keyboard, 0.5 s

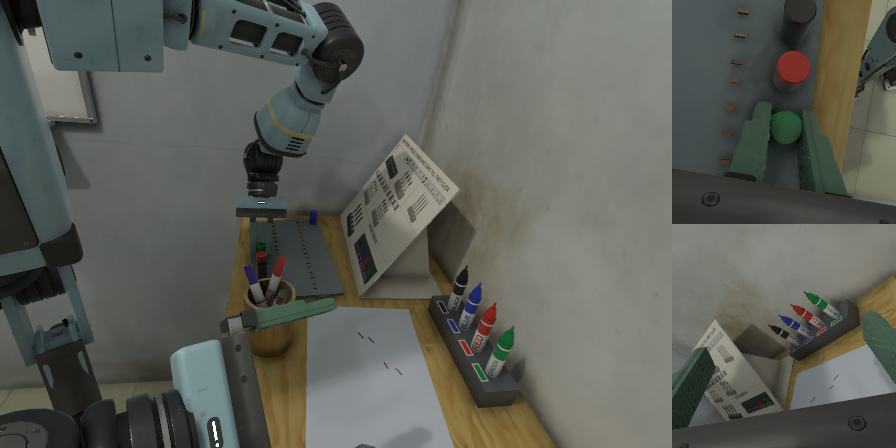R 29 259 196, 85 10 52, 34 65 -68, 110. L -124 470 686, 7 87 -50, -99 0 -14, 20. Base. Camera 503, 5 49 87, 99 -11 0

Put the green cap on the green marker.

L> d20 r65 s12 k1 q5 l2 x19
